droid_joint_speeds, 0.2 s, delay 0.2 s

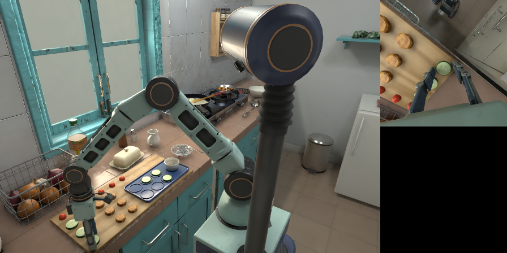R joints -26 36 15 101 -13 45 -6, 427 305 37, 0 0 -100, -80 60 0, 55. Torso joints 319. Base. Camera -209 618 750, 52 -74 -42, -82 -58 0

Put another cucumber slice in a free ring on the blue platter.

[0.00, 0.00, 0.00, 0.00, 0.00, 0.00, 0.00, 0.69, 0.000, 0.000, 0.000, 0.00]
